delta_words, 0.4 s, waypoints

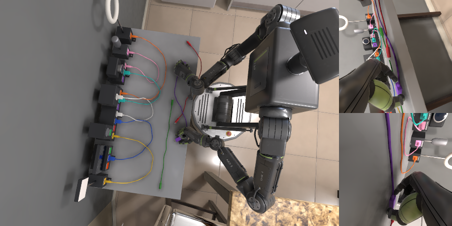R 85 1121 443, 19 59 79, -97 -1 24, 20, tips 14 23 124, 15 71 125, 6 43 74, -10 40 66, -21 39 59. L 60 1120 14, -73 59 -35, 43 -1 -90, 19, tips 15 -23 124, 15 -71 125, 7 -43 74, -10 -41 66, -21 -39 60. Base. Camera 1131, 0 99 14, 100 -1 0

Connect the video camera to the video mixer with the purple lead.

R down 2 tipaway 0 close 4t501502500i500498500m500500500r500501500l500500500 L down 1 near 1 tipaway 0 close 4t500499500i500502500m500500500r500500501l500500499 B500500500
